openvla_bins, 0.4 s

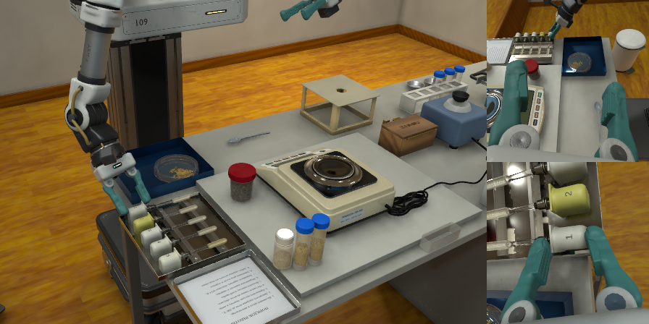R -215 79 1015, 46 88 4, -78 43 -46, 32. L 115 -324 1135, -77 58 -26, -44 -20 87, 72. Camera 657, 3 -85 -53

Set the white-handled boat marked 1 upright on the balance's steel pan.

128 121 124 128 128 128 95 128 128 128 128 128 128 255
